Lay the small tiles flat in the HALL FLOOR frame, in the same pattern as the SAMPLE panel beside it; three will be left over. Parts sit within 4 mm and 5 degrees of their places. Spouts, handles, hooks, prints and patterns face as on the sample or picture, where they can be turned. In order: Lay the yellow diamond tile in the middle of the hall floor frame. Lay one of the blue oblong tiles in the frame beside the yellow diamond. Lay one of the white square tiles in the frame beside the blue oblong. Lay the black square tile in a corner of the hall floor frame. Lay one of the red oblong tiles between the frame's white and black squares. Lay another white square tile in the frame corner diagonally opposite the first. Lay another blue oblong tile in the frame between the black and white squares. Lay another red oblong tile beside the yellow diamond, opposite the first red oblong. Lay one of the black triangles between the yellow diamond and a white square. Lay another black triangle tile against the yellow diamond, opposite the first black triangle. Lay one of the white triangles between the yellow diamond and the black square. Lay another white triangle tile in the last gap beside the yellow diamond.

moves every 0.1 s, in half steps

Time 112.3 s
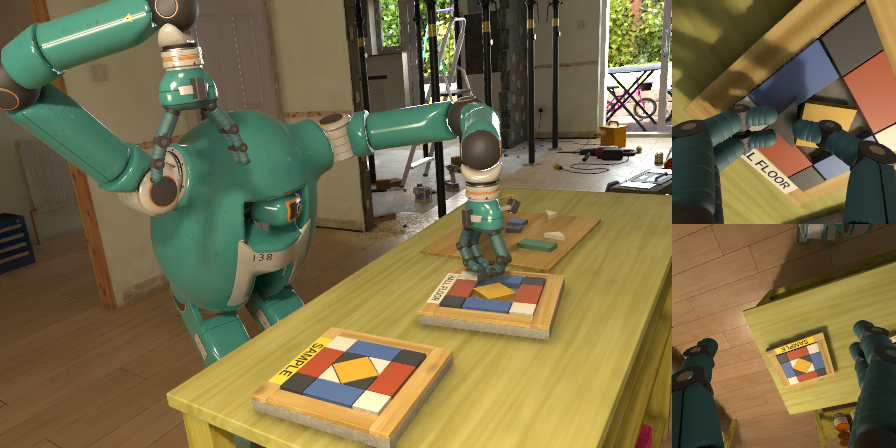C516 R442533476500600501577499564126t500425646i512574647m488574647e369494482 L559604501500600500539500408013t500516630i512486631m488486631e570539575

L482508482500520500500
L491504492
L498500499500502500500
hold
hold
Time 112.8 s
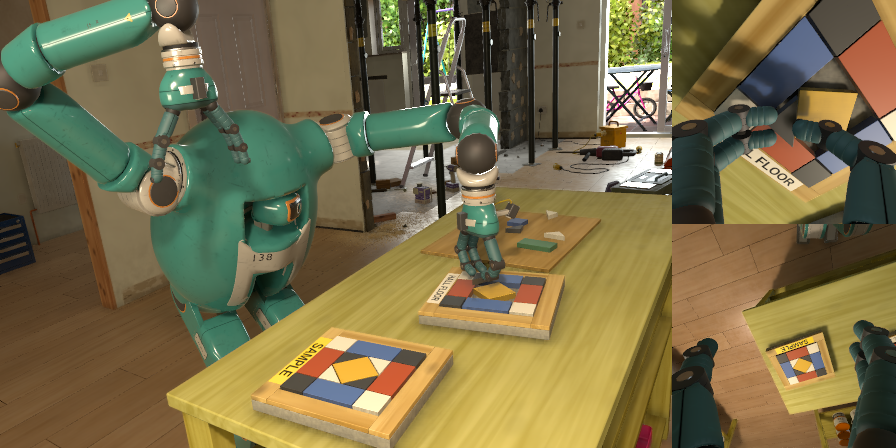C516 R442533476500600501577499564126t500425646i512574647m488574647e369494482 L556605499500600500530500405013t500516630i512486631m488486631e569540572

L502500499
L504502499
L504504499
L502506499
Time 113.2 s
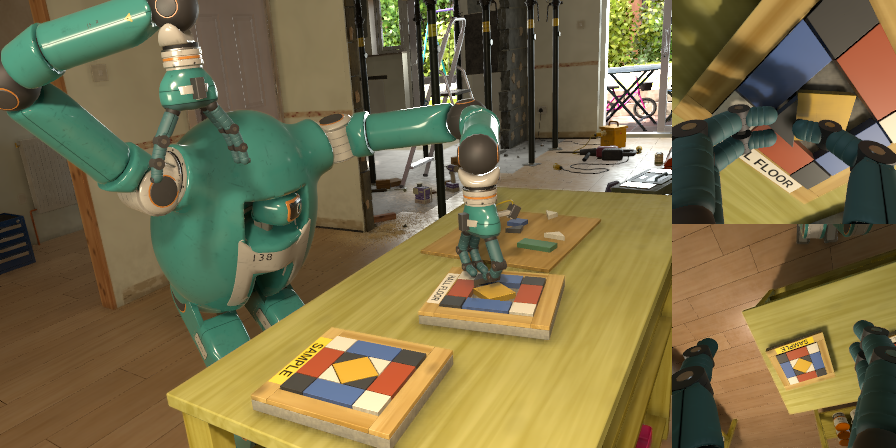C516 R442533476500600501577499564126t500425646i512574647m488574647e369494482 L557606499500600500530500405013t500516630i512486631m488486631e569540572

L500508500
L500510500
L500510500
L500508500
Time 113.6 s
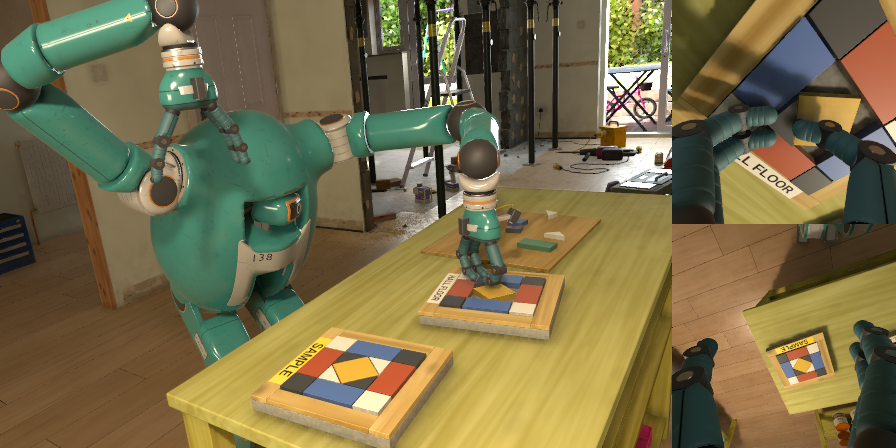C516 R442533476500600501577499564126t500425646i512574647m488574647e369494482 L557608499500600500530500405013t500516630i512486631m488486631e569541572

L500506500
L500504500
hold
hold
Lt500497498i500503498m500503498
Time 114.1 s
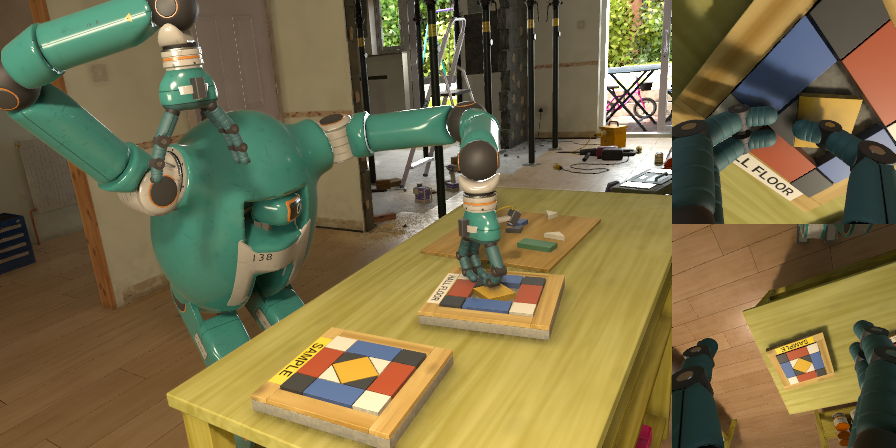C516 R442533476500600501577499564126t500425646i512574647m488574647e369494482 L557608499500600500530500405013t500516630i512486631m488486631e569542572

L500500500t500499500i500501500m500501500
Lt500502500i500498500m500498500
Lt500503500i500497500m500497500
L500496500m500497500
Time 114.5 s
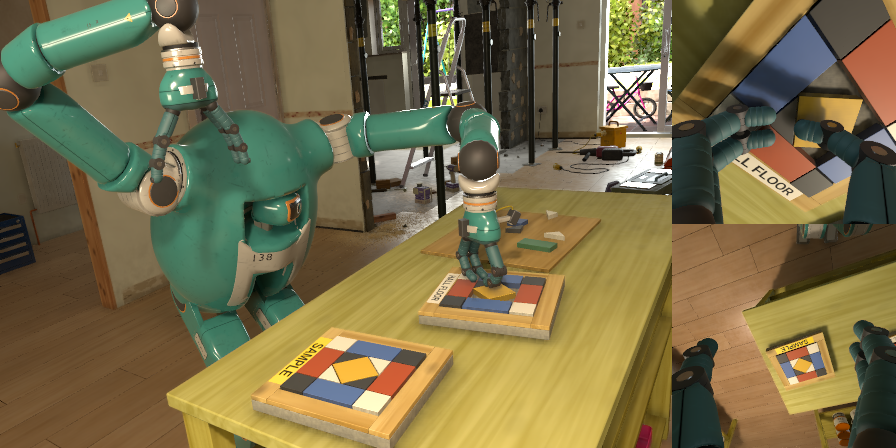C516 R442533476500600501577499564126t500425646i512574647m488574647e369494482 L557608499500600500530500405016t500518630i512485631m488485631e569542572

L500488500
L500480500i500498500
L501478504500502500500t500499500i500499500
L509480516
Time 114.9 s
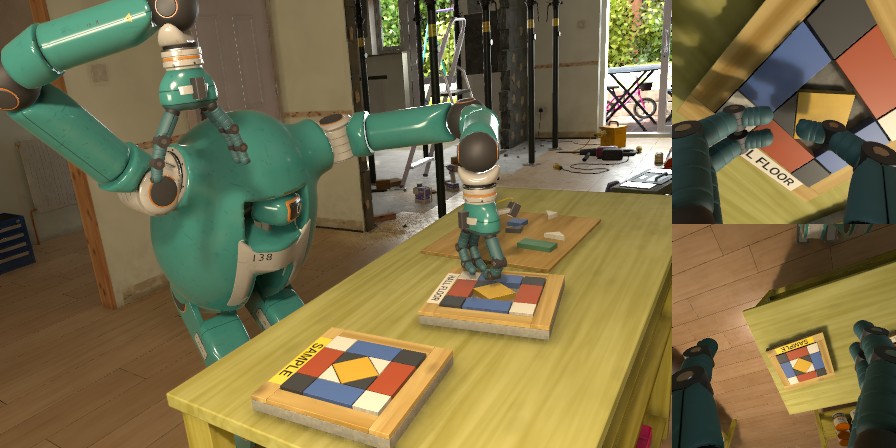C516 R442533476500600501577499564126t500425646i512574647m488574647e369494482 L557605499500600500530500405019t500519630i512483631m488483631e569540572

L516482533t500503500i500496500m500496500e511484532
L529484558t500506500i500494500m500493500e518480562
L540486582
L549490596
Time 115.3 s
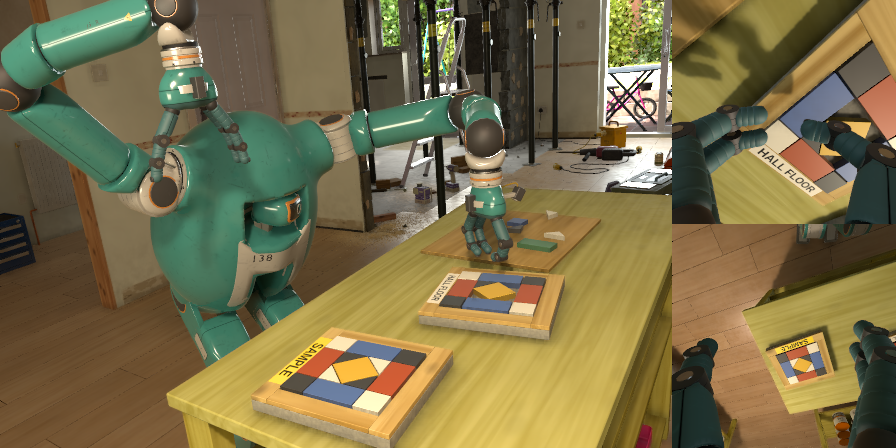C516 R442533476500600501577499564126t500425646i512574647m488574647e369495483 L565601514500600500529500404029t500524630i512478631m488477631e573536585

L551498604
L553498603
L553500603
L551502606
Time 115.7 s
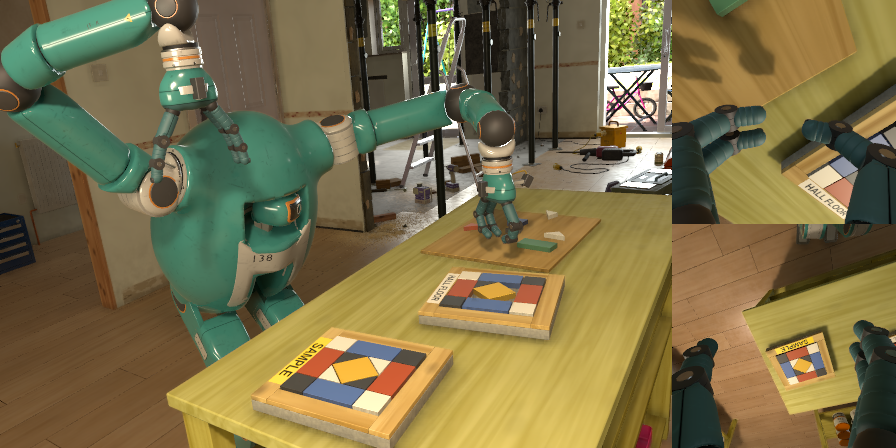C516 R442533476500600501577499564126t500425646i512574647m488574647e369495482 L576600537500600500529500404030t500524630i512477631m488476631e574534609

L551504606
L553508603500502500500
L553512603
L553516603
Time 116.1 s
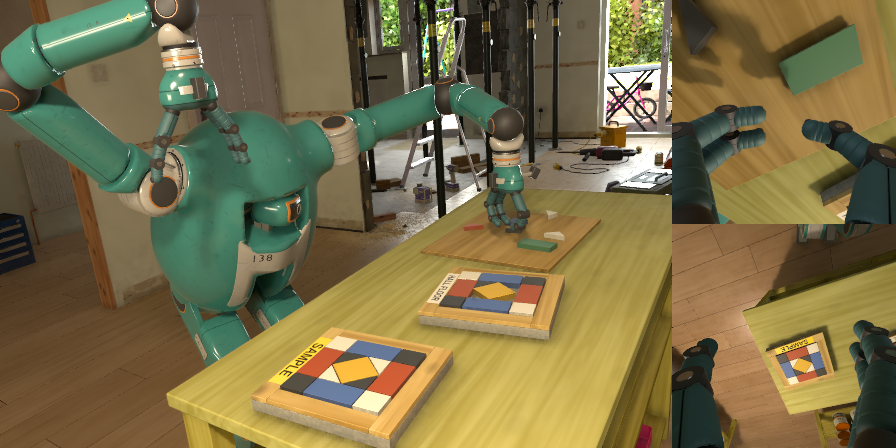C516 R442533476500600501577499564126t500425646i512574647m488574647e369495482 L588602561500600500528500404031t500524630i512477631m488476631e569531630

L550518600
L544518589
L539518578500500500500
L529514556
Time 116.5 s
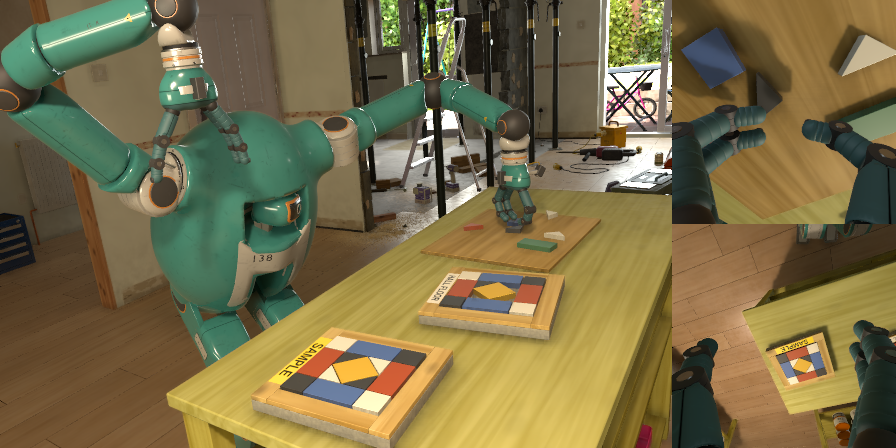C516 R442533476500600501577499564126t500425646i512574647m488574647e369495482 L597606580500600500529500404031t500524630i512477631m488476631e563528642

L518510534
L509504516
hold
L500500500
hold
L500502500
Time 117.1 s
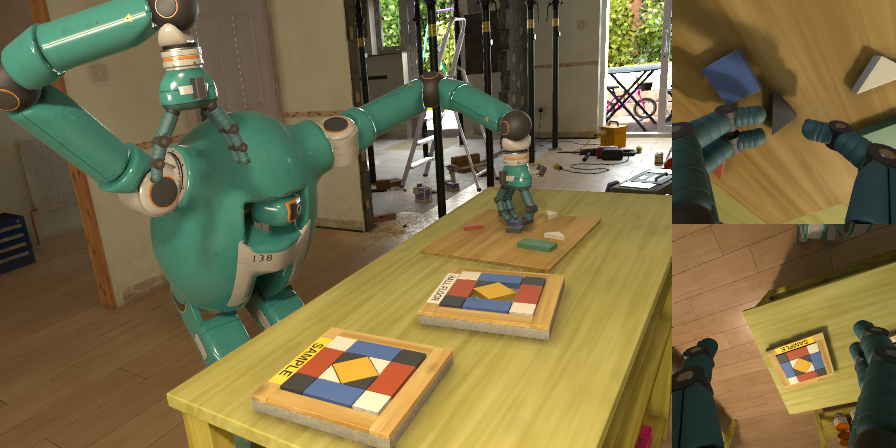C516 R442533476500600501577499564126t500425646i512574647m488574647e369495482 L599607583500600500528500404031t500524630i512477631m488476631e561527644

L498508501
L498514501
L500516500
L500518500
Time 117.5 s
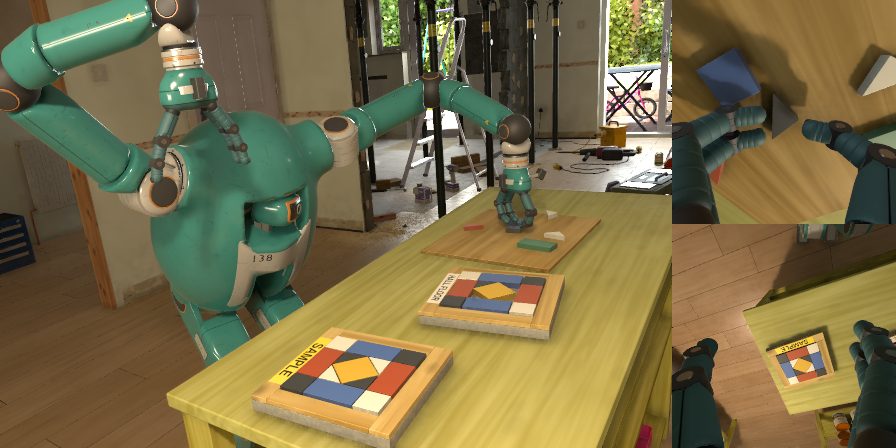C516 R442533476500600501577499564126t500425646i512574647m488574647e369495482 L599609583500600500528500404031t500524630i512477631m488476631e561527644

L498514501
L500510500
hold
hold
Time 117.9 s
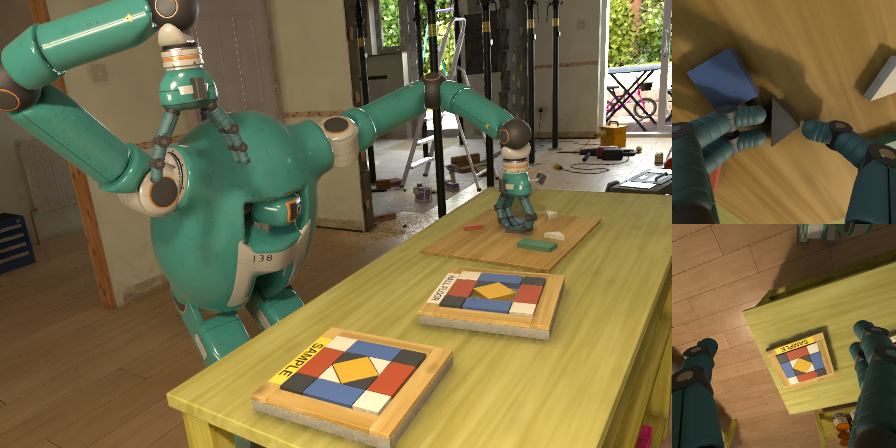C516 R442533476500600501577499564126t500425646i512574647m488574647e369495482 L599612583500600500528500404031t500524630i512477631m488476631e562528643

Lt500494500i500505500m500505500
Lt500493500
Li500506500m500505500
Li500506500m500506500
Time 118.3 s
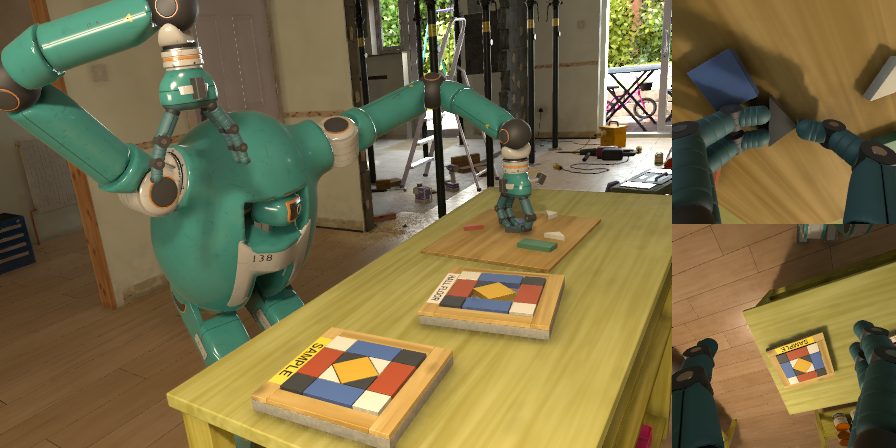C516 R442533476500600501577499564126t500425646i512574647m488574647e369495482 L599612583500600500528500404022t500519630i512480631m488480631e562528643

Lt500501499i500502499m500502499
Lt500499498i500503498m500503498
Li500502498m500502498
Lt500496498i500502499m500502499
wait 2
L500500500
L500496500
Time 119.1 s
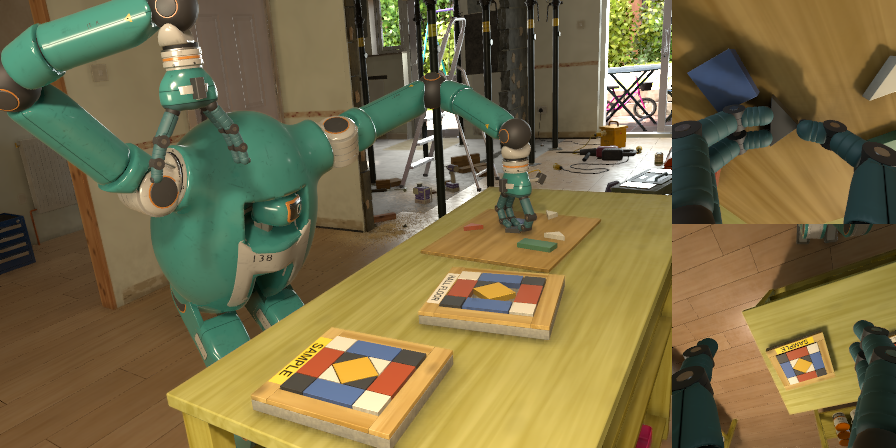C516 R442533476500600501577499564126t500425646i512574647m488574647e369495482 L599612583500600500528500404020t500520629i512483630m488482630e562528643

L500492500
L500488500t500496498i500503499m500503499
L500482500
L497478497t500495498i500504499m500504499
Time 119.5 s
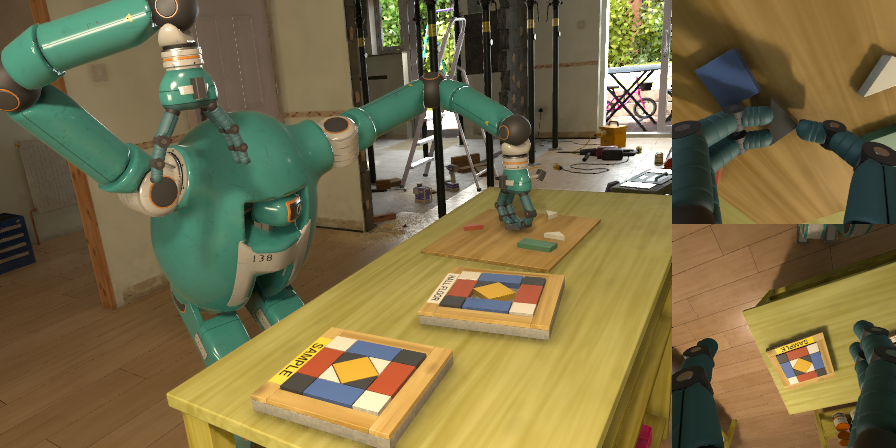C516 R442533476500600501577499564126t500425646i512574647m488574647e369495482 L599609583500600500528500404020t500519629i512483631m488482630e561527644

L493472483
L488466464t500494497i500505498m500505498
L477470436
L471476413
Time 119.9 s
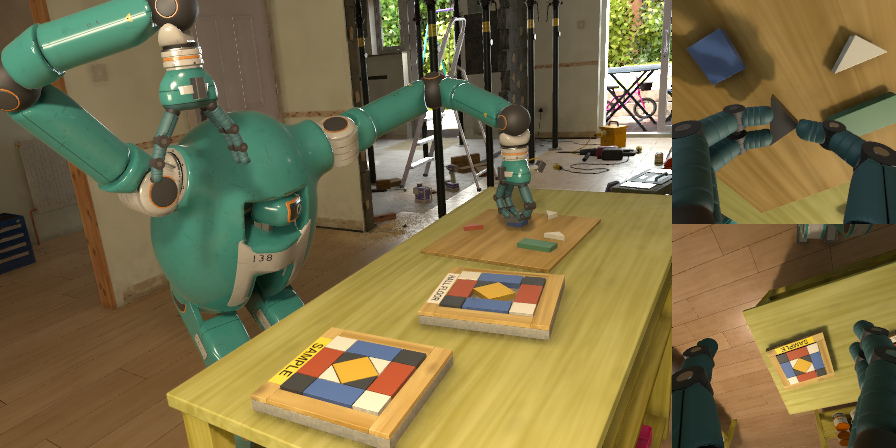C516 R442533476500600501577499564126t500425646i512574647m488574647e370495482 L596602575501600500528500404020t500519629i512483631m488482631e563528641

L464484396e536516431
L462490388
L461494386500498500500t500493497i500506497m500506498
L461500386
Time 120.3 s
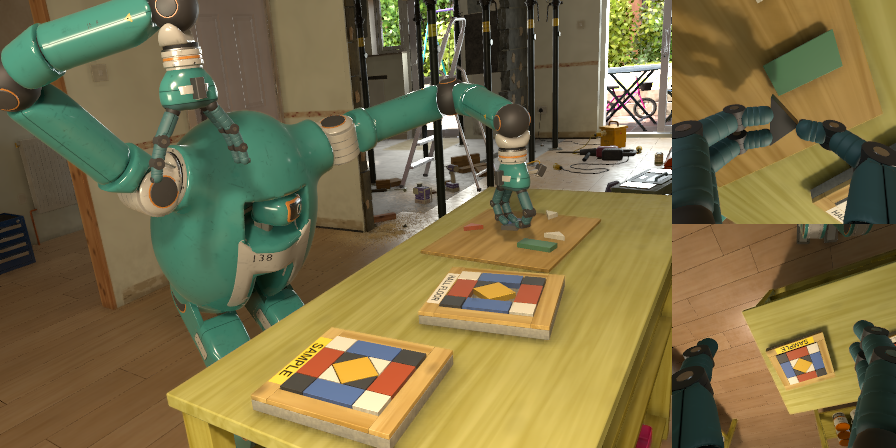C516 R442533476500600501577499564126t500425646i512574647m488574647e370495483 L587600551500600500529500404019t500519629i512483631m488482631e571532623

L461500386
L462500388e513514394
L462500388e504508393
L459500387500498500500e496508393
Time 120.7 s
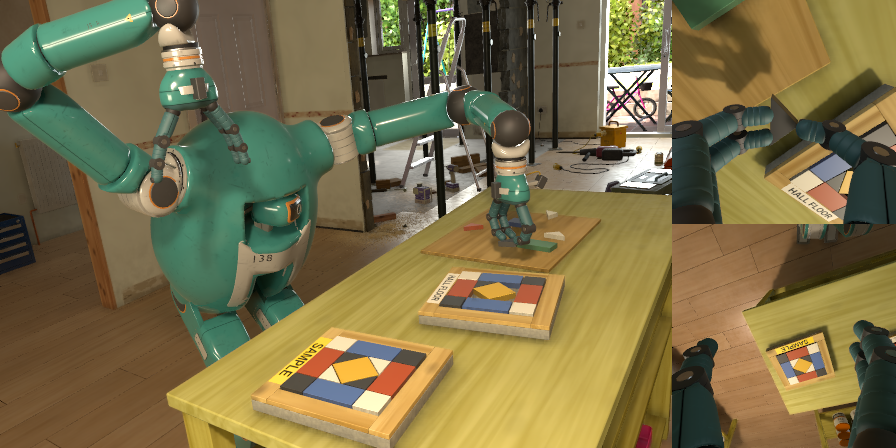C516 R442533476500600501577499564126t500425646i512574647m488574647e370495482 L579600526500600500529500404019t500519630i512483631m488483631e575536600

L459504387
L461508386
L462512388
L462512390498498499500
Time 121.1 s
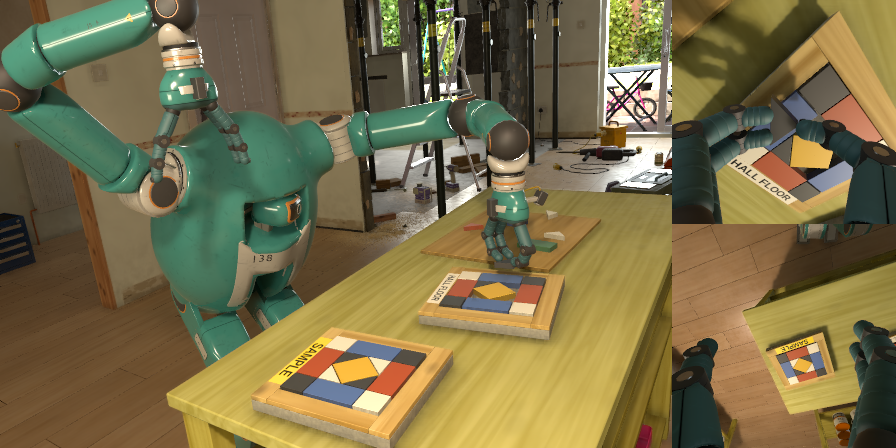C516 R442533476500600501577500564126t500425646i512574647m488574647e370495483 L570602501499600501530501405019t500519630i512483631m488483631e570539575

L465512402
L472512417
L480510439
L487506462
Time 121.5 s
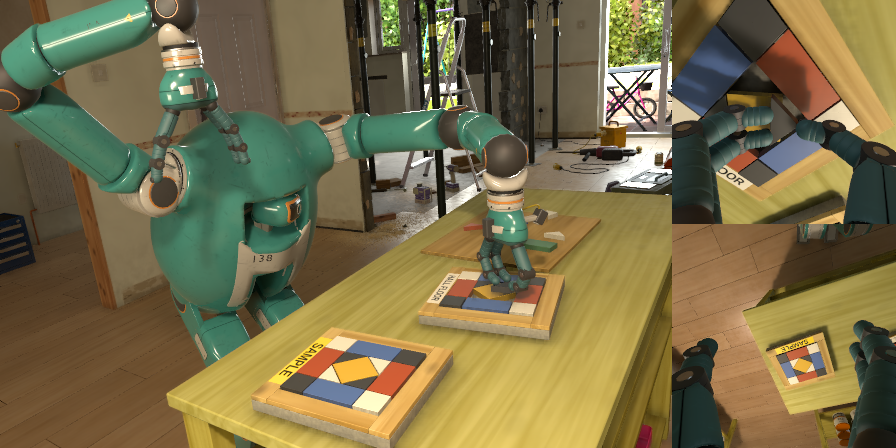C516 R442533476500600501577499564126t500425646i512574647m488574647e370495483 L564605483499600500531501405019t500519630i512483631m488483631e561542556

L495502483
hold
hold
hold
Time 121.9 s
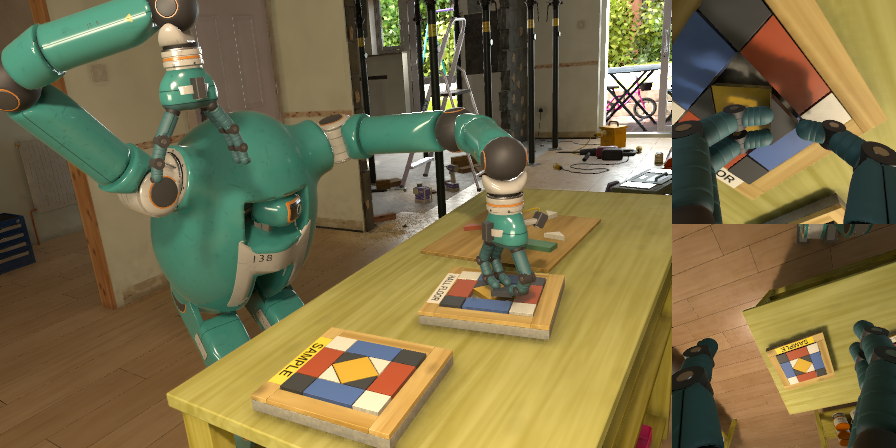C516 R442533476500600501577499564126t500425646i512574647m488574647e370495482 L563605480500600500531500405019t500519630i512483631m488483631e559543554

L500502500
L500504500500498500500
L500506500
L500508500
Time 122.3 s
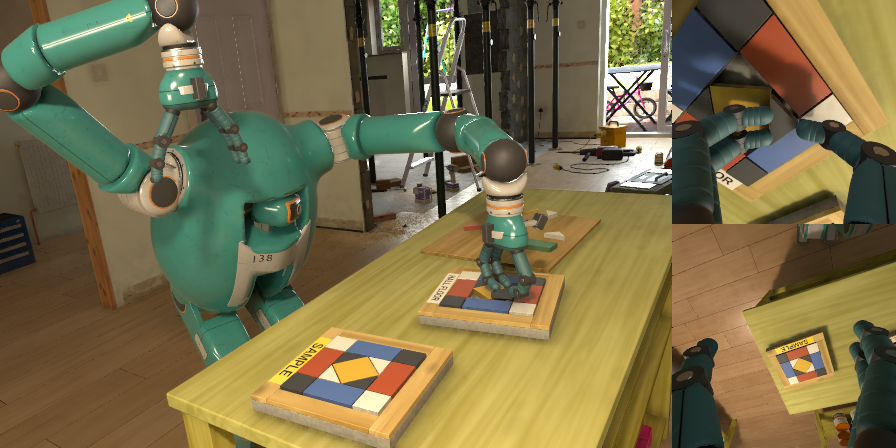C516 R442533476500600501577499564126t500425646i512574647m488574647e370495482 L563606480500600500532500405019t500519630i512483631m488483631e559543554

L500508500
L500510500
L500510500
L500508500
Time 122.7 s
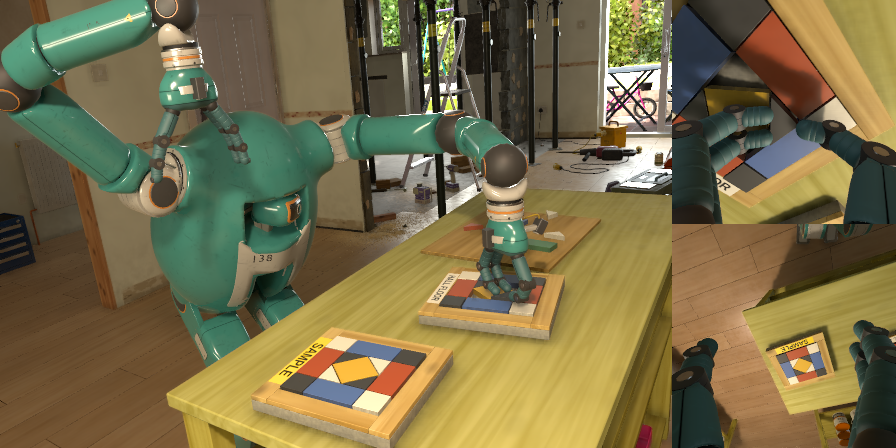C516 R442533476500600501577499564126t500425646i512574647m488574647e370495482 L563608480500600500532500405019t500519630i512483631m488483631e559544554

L498506501
L498506501
hold
L500500500
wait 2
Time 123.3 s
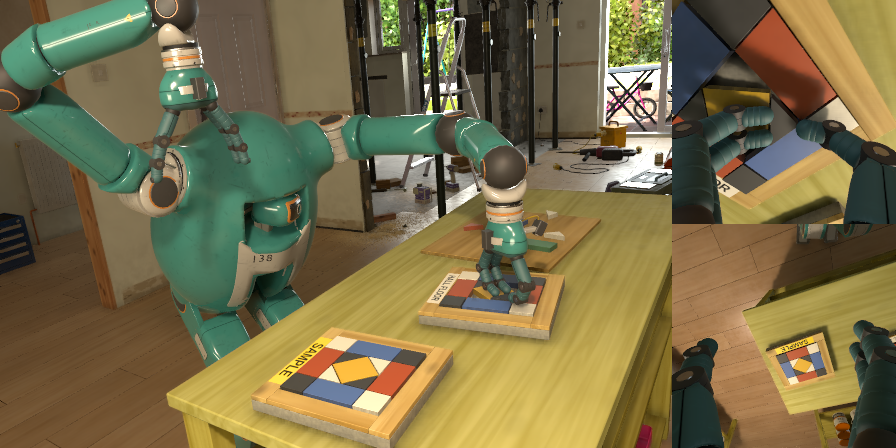C516 R442533476500600501577499564126t500425646i512574647m488574647e370495482 L562609480500600500532500405019t500519630i512483631m488483631e559544554

hold
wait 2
L502500499i500505498m500505498
L502498499t500497498i500502499m500502499
Lt500501500i500499500m500499500
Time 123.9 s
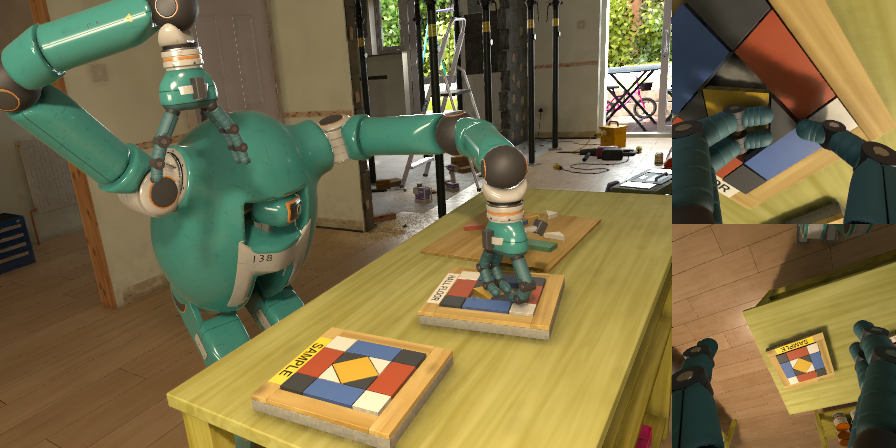C516 R442533476500600501577499564126t500425646i512574647m488574647e370495482 L563608480500600500532500405019t500519630i512483631m488483631e559544554

Lt500502500i500498500m500498500
L500494500t500504500i500497500m500497500
L500488500t500502500i500497500m500497500
L500482500
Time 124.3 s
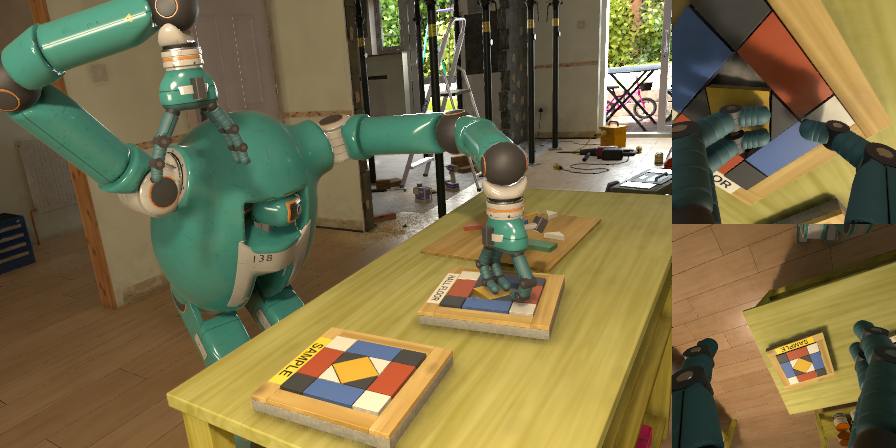C516 R442533476500600501577499564126t500425646i512574647m488574647e370495482 L563607480500600500532500405025t500522630i512480631m488480631e559544554

L501478504
L507478517500496500500
L516480535500492500500t500502500i500497500m500497500
L533484563500486500500
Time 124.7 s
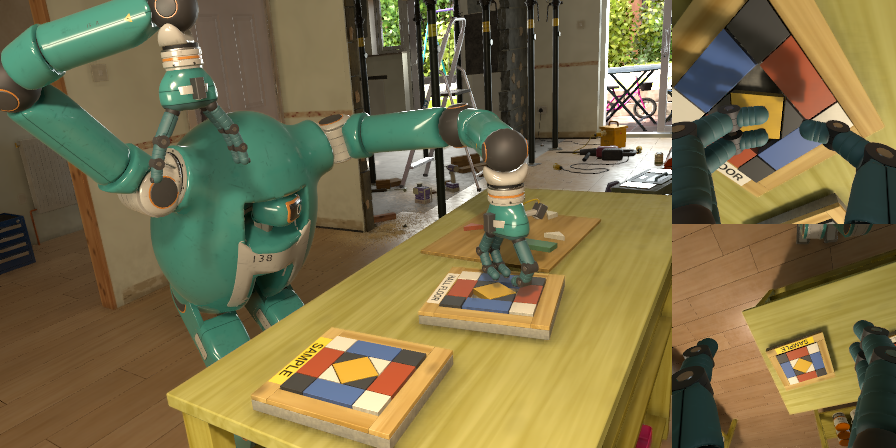C516 R442533476500600501577499564126t500425646i512574647m488574647e370495482 L565602485500600500536500407027t500523630i512478631m488478631e562541558

L546490589500480500500t500502500
L555494603501476502500
L556496609501474502500
L557498613501474502500
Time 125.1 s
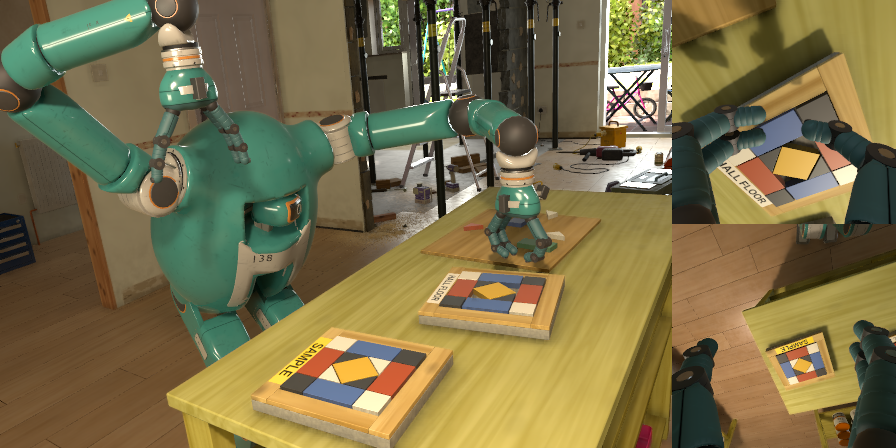C516 R442533476500600501577499564126t500425646i512574647m488574647e369495482 L577600508500600499553499415030t500524630i512477631m488476631e572539580

L557500611500474500500
L559500610502474499500
L559500610502476501500e502480595
L557502613501476502500e497484597
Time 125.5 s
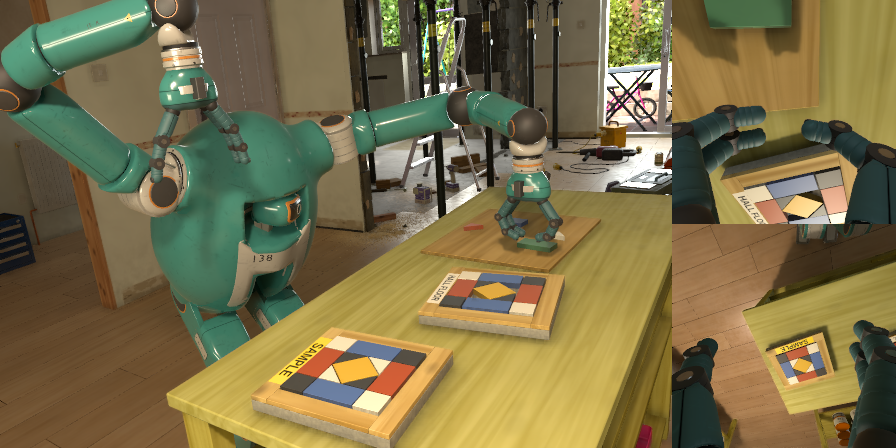C516 R442533476500600501577499564126t500425646i512574647m488574647e369495482 L589600530500600500567500425030t500524630i512477631m488476631e575536603

L557502613500474500500e491488592
L557502613500474500500e485484585
L559500610500474500500
L557500611501474502500
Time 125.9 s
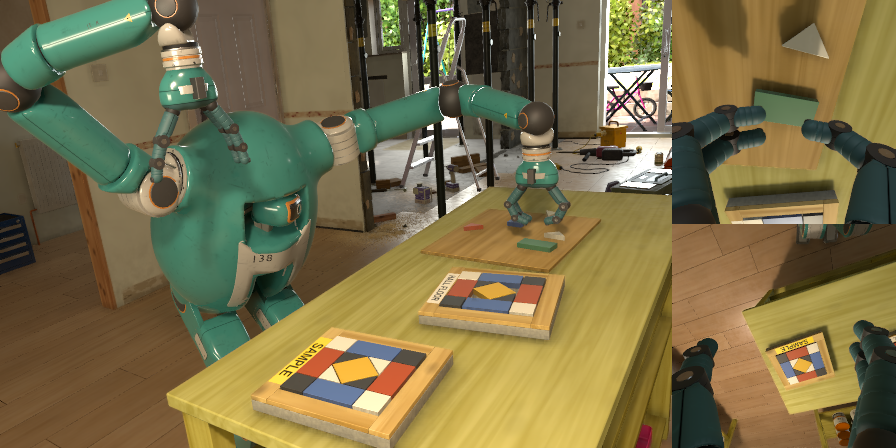C516 R442533476500600501577499564126t500425646i512574647m488574647e369495482 L603600558500600499582500442030t500524630i512477631m488476631e571533623

L557502611502476501500
L559506612502476499500
L559512610500474500500
L557516611500474500500
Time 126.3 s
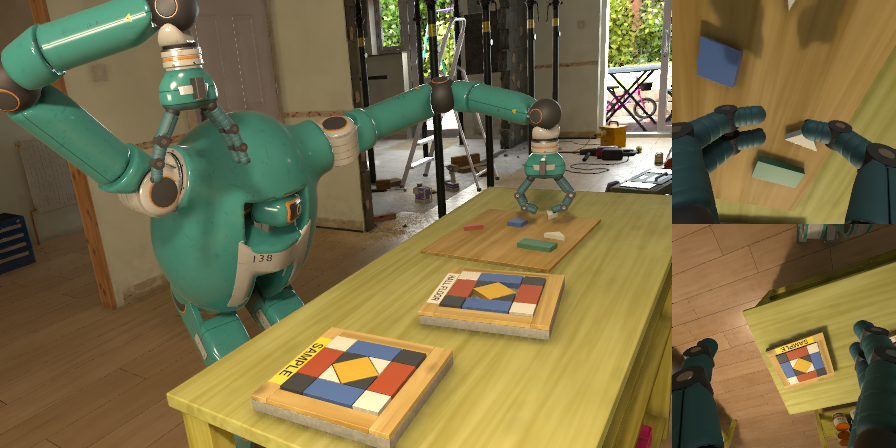C516 R442533476500600501577499564126t500425646i512574647m488574647e369495482 L616602583499600500591500459030t500524630i512477631m488476631e567531636

L556518607500476500500
L550518596499478498500
L543516583501480498500
L532512560502486499500
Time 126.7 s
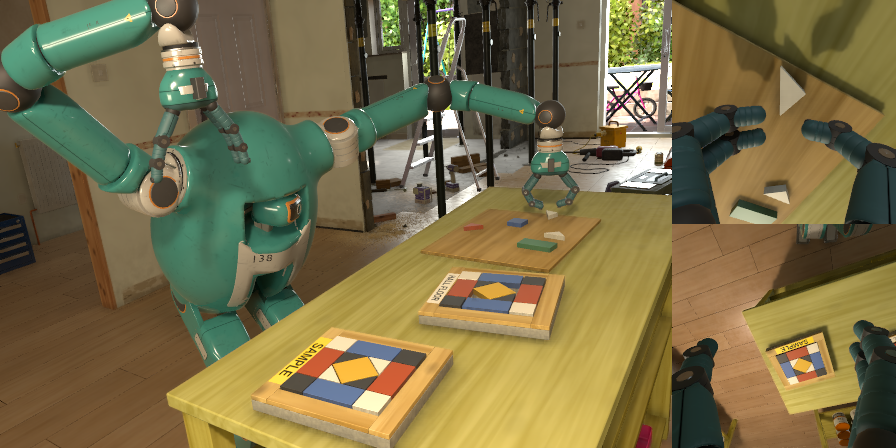C516 R442533476500600501577499564126t500425646i512574647m488574647e369495482 L626606603500600500597500474030t500524630i512477631m488476631e564530641

L521508536500492500500
L509506516
hold
L500500500
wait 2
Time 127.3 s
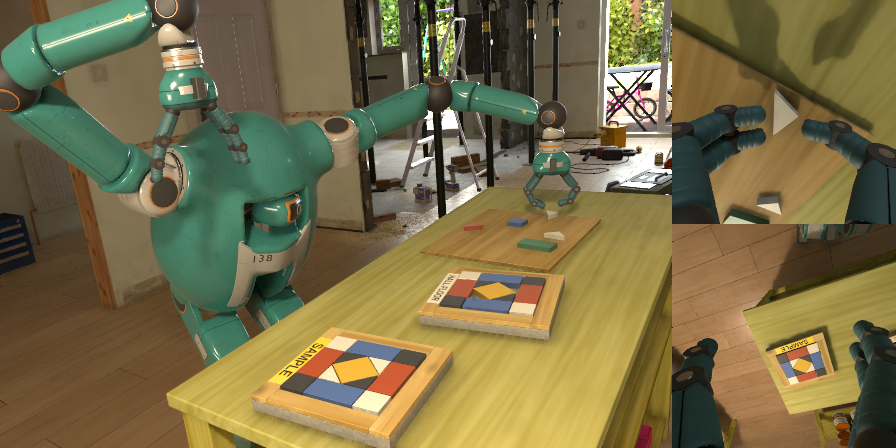C516 R442533476500600501577499564126t500425646i512574647m488574647e370495482 L628607607500600500597500476030t500524630i512477631m488476631e564530641

L499506498
L499514498
L499518498
L499518498
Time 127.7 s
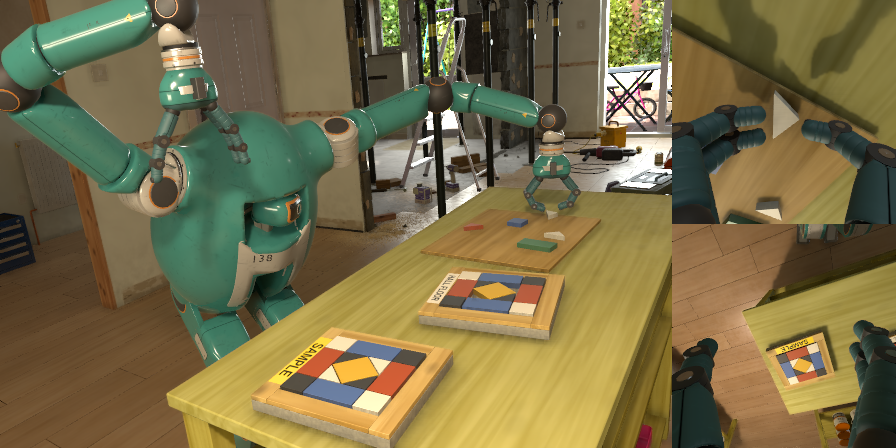C516 R442533476500600501577499564126t500425646i512574647m488574647e370495482 L628609606500600500597500476030t500524630i512477631m488476631e564531640

L499516498
L500510500
hold
hold
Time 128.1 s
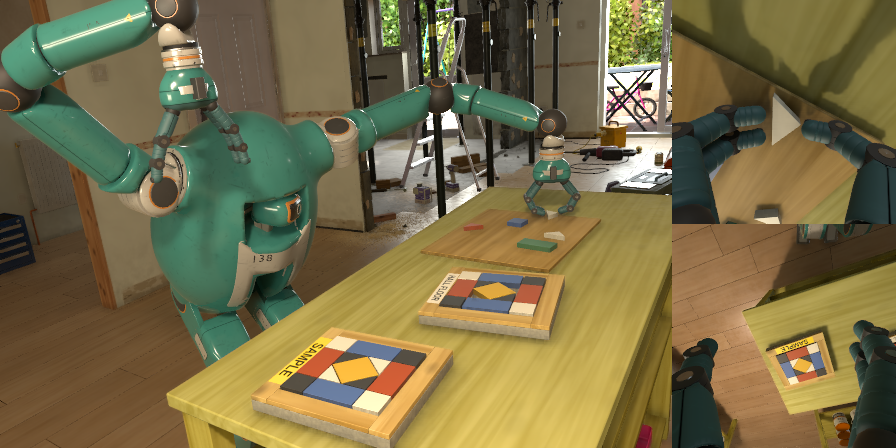C516 R442533476500600501577499564126t500425646i512574647m488574647e370495482 L628612606500600500597500476030t500524630i512477631m488476631e565531640

Lt500495500i500505500m500505500
Lt500494500
Li500506500m500506500
Lt500497500i500506500m500506500
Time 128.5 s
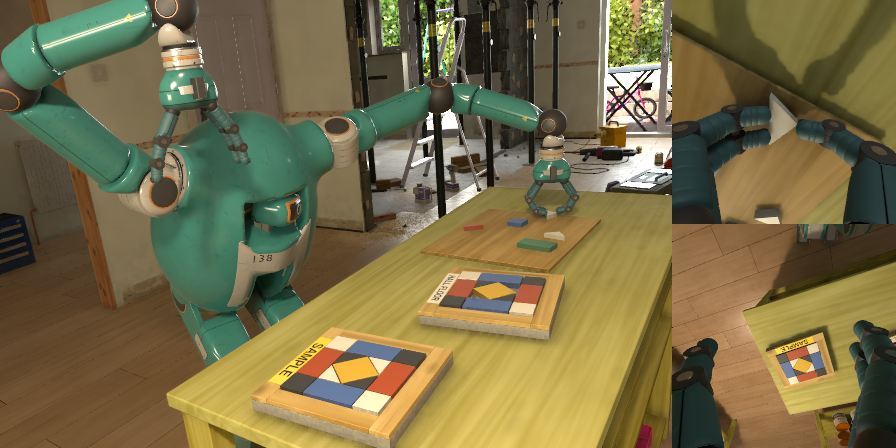C516 R442533476500600501577499564126t500425646i512574647m488574647e370495482 L628611606500600500597500476020t500519630i512482631m488481631e565531640

Lt500501500i500506500m500506500
L500502500t500501499i500501499m500501499
Lt500497497i500502498m500502498
Lt500494496i500503497m500502497
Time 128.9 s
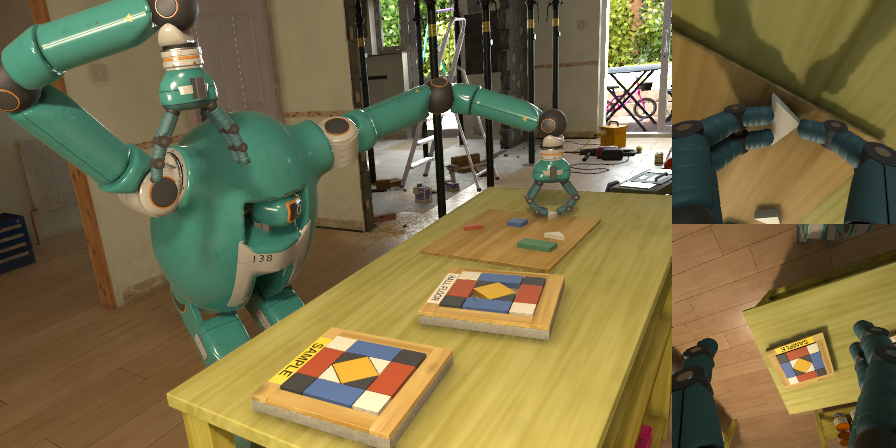C516 R442533476500600501577499564126t500425646i512574647m488574647e370495482 L628612606500600500597500476020t500520630i512484631m488484631e565531640

Lm500503498
Lt500493497i500505498m500505498
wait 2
L500498500i500506498
L500496500
L502492499
L500488500
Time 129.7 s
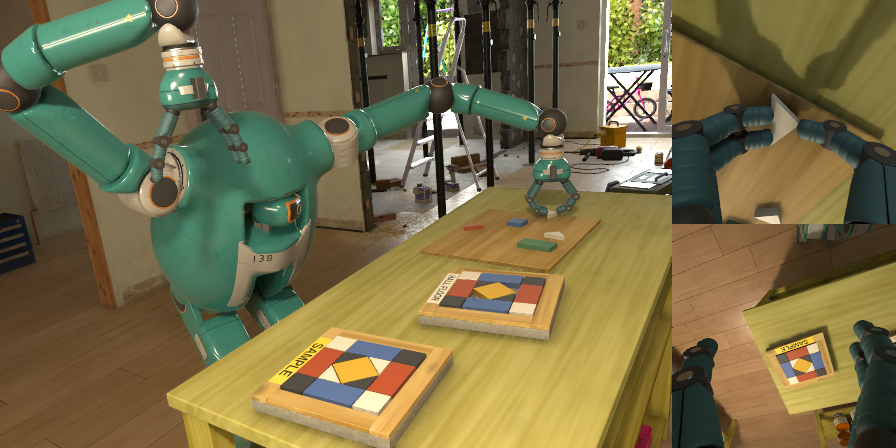C516 R442533476500600501577499564126t500425646i512574647m488574647e370495482 L628611606500600500597500476019t500520630i512483631m488483631e565531640

L500482500
L498476499
L490470486500508500500
L481468470500520500500
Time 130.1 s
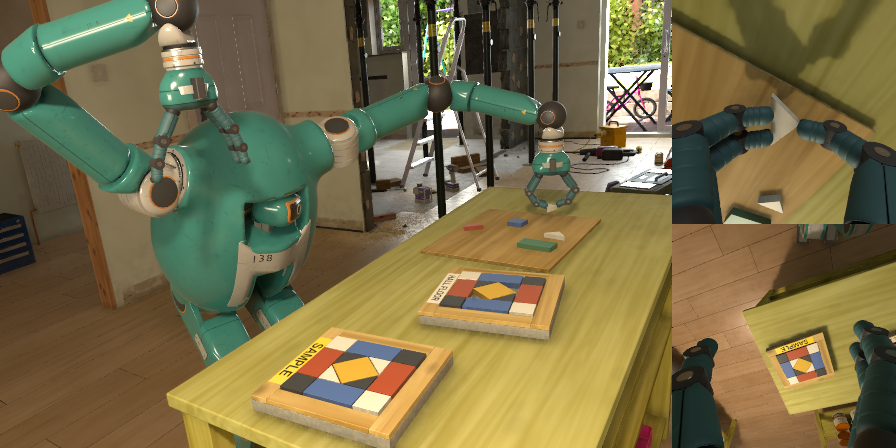C516 R442533476500600501577499564126t500425646i512574647m488574647e370495482 L628607606500600500597500476019t500520630i512483631m488483631e564530641

L466472445500534500500
L451480425500546500500
L442486413500554500500
L437492406501558502500
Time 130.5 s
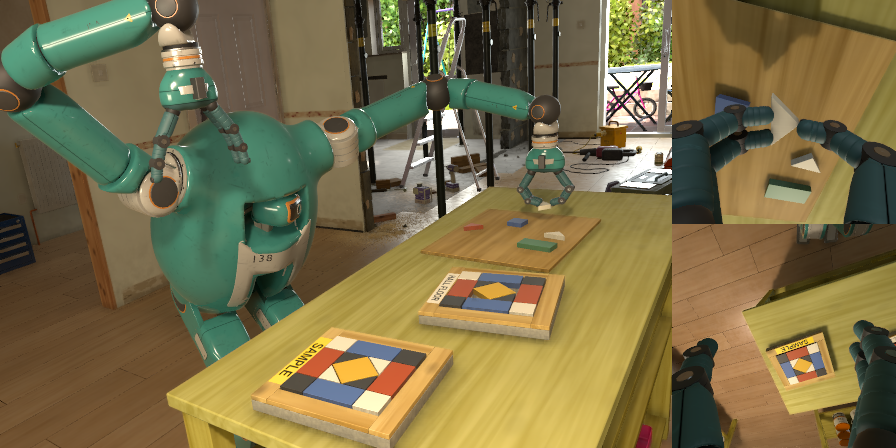C516 R442533476500600501577499564126t500425646i512574647m488574647e370495483 L619601592500600500586499449019t500520630i512483631m488483631e564529640

L437496404501560502500
L437498404500560500500
L437500404500560500500e519506459
L437500404500560500500e521506450
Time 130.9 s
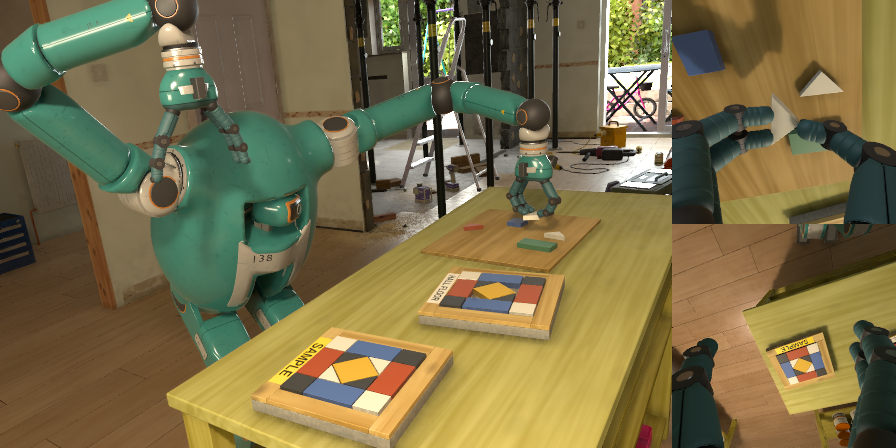C516 R442533476500600501577499564126t500425646i512574647m488574647e370495483 L603600568500600500549500413019t500520630i512483631m488483631e568531633

L439498403500560500500e523510441
L437502406500560500500e522512438
L437500404498560501500
L437500404498560501500
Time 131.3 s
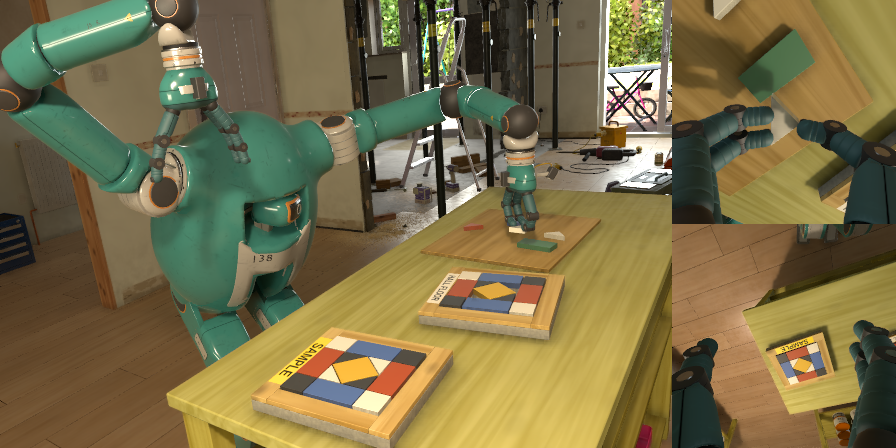C516 R442533476500600501577499564126t500425646i512574647m488574647e370495483 L589600546500600500504500400019t500520630i512483631m488483631e573533619

L437500406500558500500
L437500404500558500500
L439500403500560500500
L439502403500560500500e500512404
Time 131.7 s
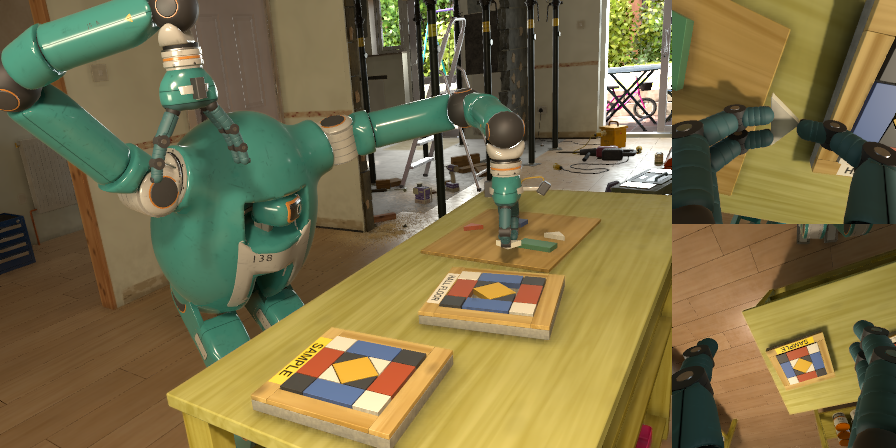C516 R442533476500600501577499564126t500425646i512574647m488574647e370495483 L575600525500600500460500409019t500520630i512483631m488483631e575537600

L437504404500560500500e489506405
L437508406498558501500
L437512406498558501500
L441514409500556500500
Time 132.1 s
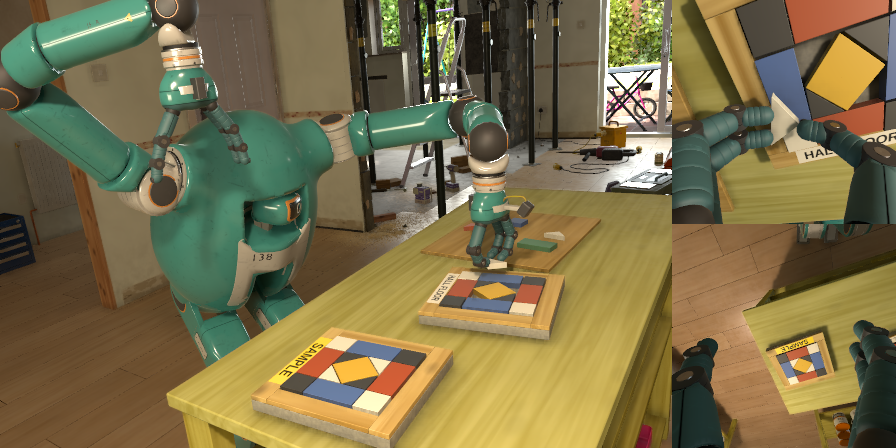C516 R442533476500600501577499564126t500425646i512574647m488574647e369494482 L561602504500600500423500436019t500520630i512483631m488483631e571540578

L445512416499552498500
L452512428498546499500
L467510449498532501500
L480506468500520500500
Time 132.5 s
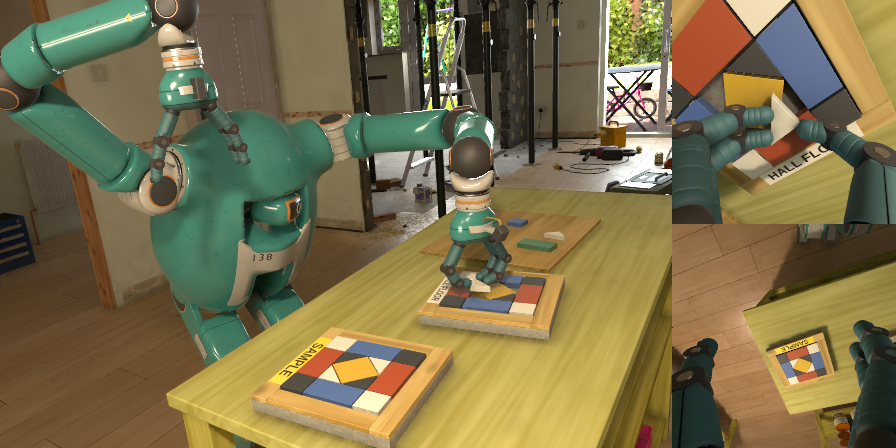C516 R442533476500600501577499564126t500425646i512574647m488574647e369494482 L551605488500600500406500465019t500520630i512483631m488483631e564543562

L492502486500510500500
hold
L500500500
hold
hold
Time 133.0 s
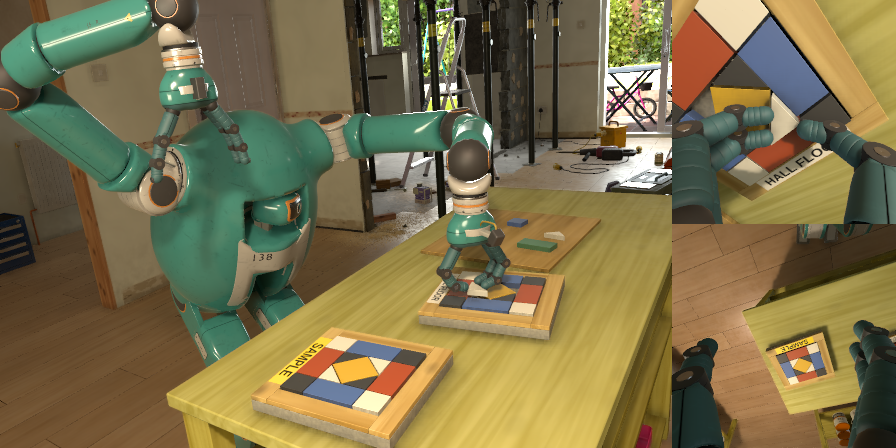C516 R442533476500600501577499564126t500425646i512574647m488574647e369494482 L550605486500600500405500469019t500520630i512483631m488483631e563544560

L502502501
L503504503
L502506501
L500506500
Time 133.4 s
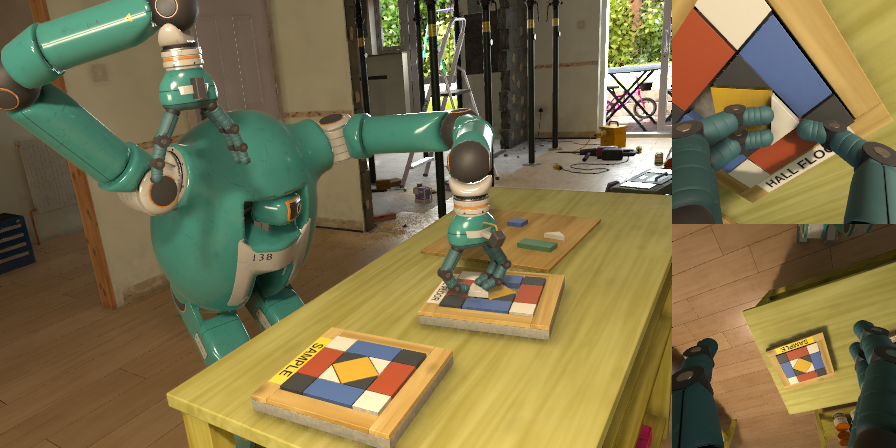C516 R442533476500600501577499564126t500425646i512574647m488574647e369494482 L550606486500600500405500469019t500520630i512483631m488483631e563544560

L500508500
L500510500
L500510500
L500508500
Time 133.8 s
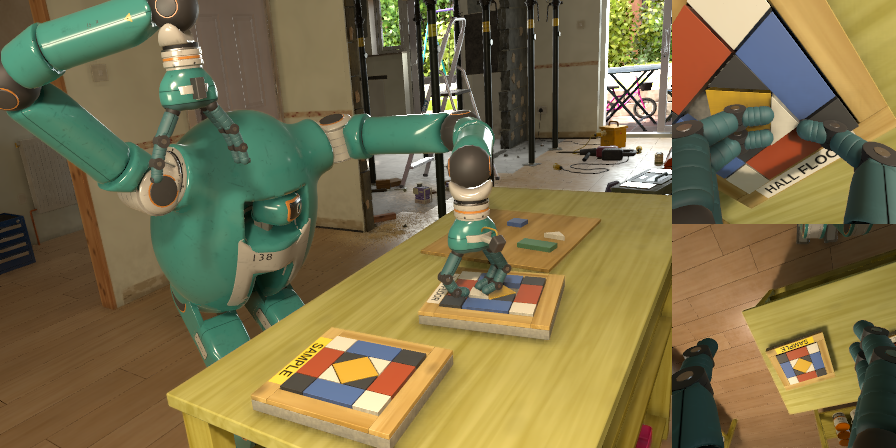C516 R442533476500600501577499564126t500425646i512574647m488574647e369494482 L550608487500600500405500469019t500520630i512483631m488483631e563545560

L500506500
L500500500
hold
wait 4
Lt500493496m500504499
